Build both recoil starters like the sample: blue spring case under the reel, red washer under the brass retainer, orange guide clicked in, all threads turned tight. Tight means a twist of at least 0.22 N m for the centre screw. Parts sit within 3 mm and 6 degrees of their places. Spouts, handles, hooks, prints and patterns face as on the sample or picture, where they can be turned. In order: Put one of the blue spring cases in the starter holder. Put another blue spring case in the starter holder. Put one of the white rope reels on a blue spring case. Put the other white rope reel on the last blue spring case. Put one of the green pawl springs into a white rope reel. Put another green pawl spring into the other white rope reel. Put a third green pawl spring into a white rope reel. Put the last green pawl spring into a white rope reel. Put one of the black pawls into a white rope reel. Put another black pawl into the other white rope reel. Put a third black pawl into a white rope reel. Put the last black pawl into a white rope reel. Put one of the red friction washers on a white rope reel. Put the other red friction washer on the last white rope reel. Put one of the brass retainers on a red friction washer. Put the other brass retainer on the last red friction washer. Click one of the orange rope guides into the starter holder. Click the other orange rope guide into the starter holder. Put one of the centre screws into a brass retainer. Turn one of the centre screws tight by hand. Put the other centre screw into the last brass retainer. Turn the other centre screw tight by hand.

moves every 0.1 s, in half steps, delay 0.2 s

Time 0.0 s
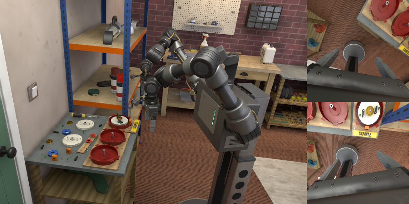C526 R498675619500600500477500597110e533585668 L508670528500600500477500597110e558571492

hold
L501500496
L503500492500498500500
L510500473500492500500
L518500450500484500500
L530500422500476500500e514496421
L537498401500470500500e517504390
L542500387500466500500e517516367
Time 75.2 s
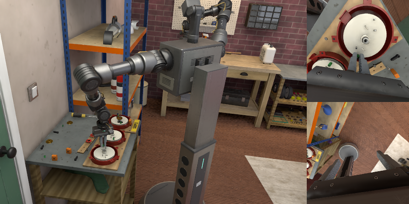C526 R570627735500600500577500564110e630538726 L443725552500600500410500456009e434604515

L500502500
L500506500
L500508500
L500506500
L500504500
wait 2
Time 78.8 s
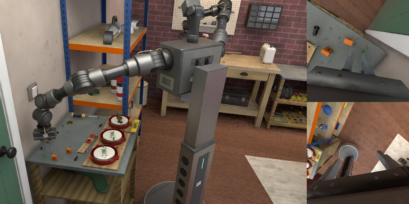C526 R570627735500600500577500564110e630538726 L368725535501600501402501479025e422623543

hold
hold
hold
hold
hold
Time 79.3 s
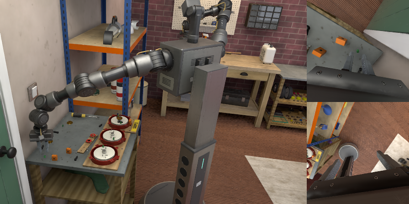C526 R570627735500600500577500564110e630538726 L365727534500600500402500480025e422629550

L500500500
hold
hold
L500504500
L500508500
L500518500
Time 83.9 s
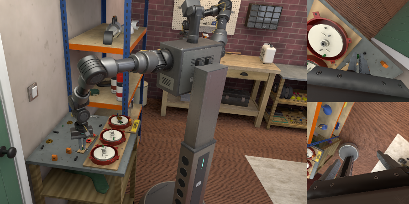C526 R570627735500600500577500564110e630538726 L422715530499600500407499464009e442592506

L605504491501492499500
L583506493500494500500
L559510497500494500500
L538514499
L520512500
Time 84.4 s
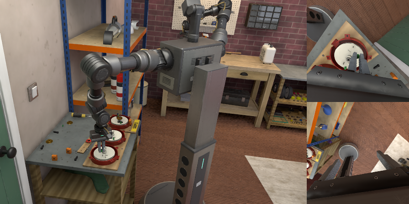C526 R570627735500600500577500564110e629537727 L447716528499600500410500457009e447588502

hold
hold
hold
hold
hold
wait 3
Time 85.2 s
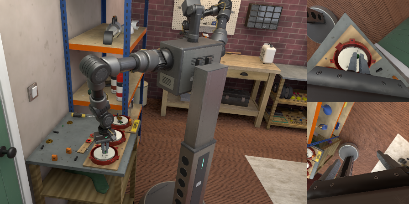C526 R570627735500600500577500564110e629537727 L451718528500600500410500456009e446590503

L501504501
L501508501
L501514501
L501520501
L501524501
L500524500
L500518500
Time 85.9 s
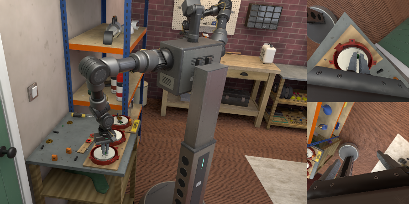C526 R570627735500600500577500564110e629537727 L451720528500600500410500456009e444592504

L500512500
L500508500
hold
hold
hold
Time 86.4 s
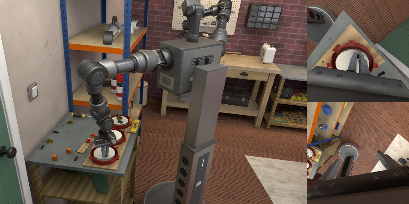C526 R570627735500600500577500564110e629537727 L451724528500600500410500456009e441595506

L500502500
L500504500
L500508500
hold
L501504501
hold
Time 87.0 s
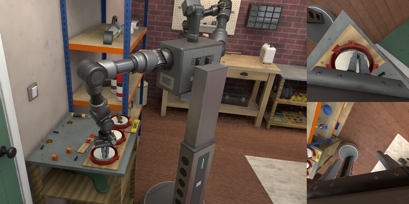C526 R570627735500600500577500564110e629537727 L451725528500600500410500456009e441596507

hold
L500500500
hold
L500500500500500500509
hold
L500500500
hold
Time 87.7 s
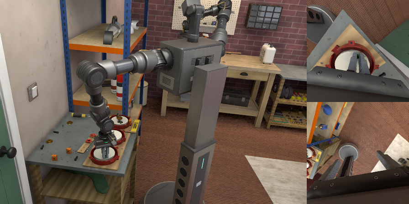C526 R570627735500600500577500564110e629537727 L451726528500600500410500456009e440597507

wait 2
L500496500
L500490500
L497478503500496500500
L493464507500490500500
L482462518501478501507
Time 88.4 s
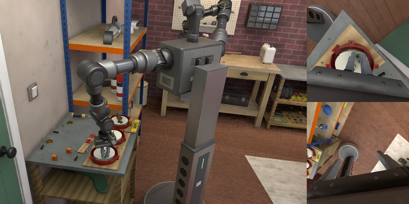C526 R570627735500600500577500564110e629537727 L451725528500600500410500456018e441596507

L469472531501464501500
L455486545503446503500
L441496560503432503500e492520506
L434500567506424503500e484528516
L429500571506418503500
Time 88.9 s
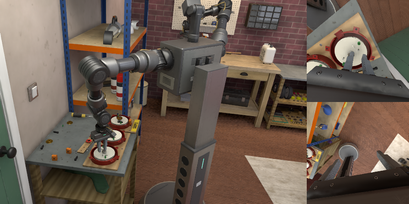C526 R570627735500600500577500564110e629537727 L444718535498600501427499432025e443592505

L431500569506416503500
L429500574506414503500
L431500569507416501500
L429500571510416501500
L431500569510418501500
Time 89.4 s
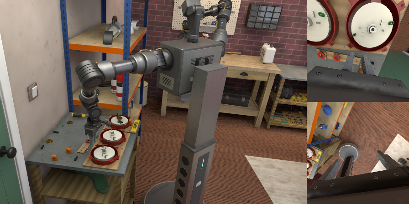C526 R570627735500600500577500564110e629537726 L427719552494600504485503401025e438599510

L429500571510416501500
L431500569510416501500
L429500571511416500500
L431500572513418499500
L429500571513416499500
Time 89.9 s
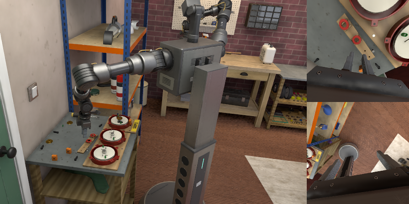C526 R570627735500600500577500564110e630537727 L411719568490599507551511415025e431605520

L429500571513416499500
L429498571514416497500
L429498571514416497500
L431500569514418497500e476520564
L432500571516418499500
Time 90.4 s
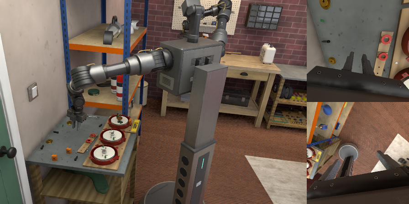C526 R570627735500600500577500564110e630537727 L394719585487599510593516468025e424612533

L428498572517418497500
L431500569518420496500
L431504569518418496500
L434512567518422496500
L438520562516428496500
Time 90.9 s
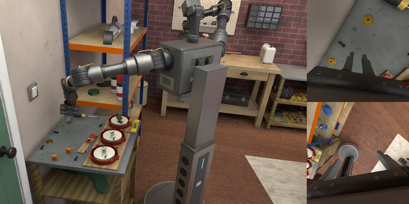C526 R570627735500600500577500564110e630538726 L377719602482598512593512536025e419618549

L445526555516438496500
L456528544513450496500
L469526531510464499500
L482520518506476500500
L492512509503488500500
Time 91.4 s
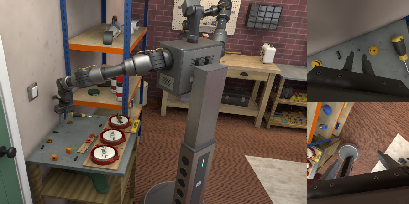C526 R570627735500600500577500564110e630538726 L364724616480597514562501578025e418627568

L494504503
hold
hold
hold
hold
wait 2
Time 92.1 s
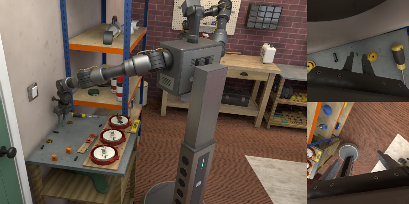C526 R570627735500600500577500564110e630538726 L362726617479597515556500583025e419630573

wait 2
L501504501
L501508501
L501518501
L501524501
L501530501
L501528499
L500526500
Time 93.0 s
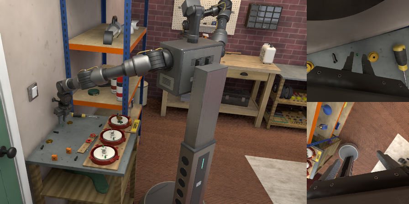C526 R570627735500600500577500564110e630538726 L362729618479597515556500583025e420632575

L500520500
L500516500
L501510499
L501506501
L499502499
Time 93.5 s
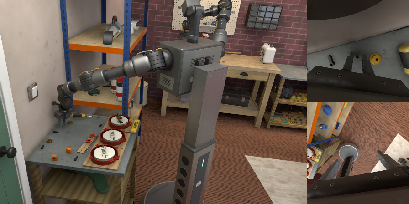C526 R570627735500600500577500564110e630538726 L362735618479597515556500583025e421635579

hold
L500500500
hold
L500500500499500501484
hold
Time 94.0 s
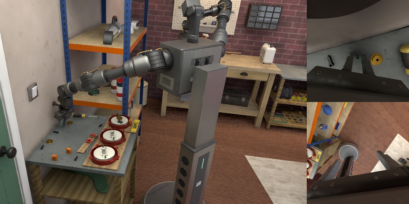C526 R570627735500600500577500564110e630538726 L362736618479597515556500583025e422636580

hold
hold
hold
hold
L500500500500500500497
hold
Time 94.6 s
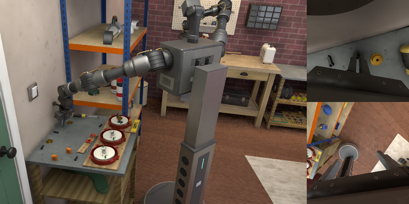C526 R570627735500600500577500564110e630538726 L362736618478597514556500583009e422636580

hold
L503494500
L506486500
L518468496501502499500e486470452
L535450493501504499500
L562434483500508500500
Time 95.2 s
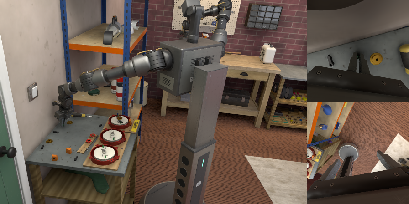C526 R570627735500600500577500564110e630538726 L362735618478597514556501583009e421635578

L588424480500512500500
L609428476500514500500
L619440474501516499500
L624462471501516499500
L626482473500516497500
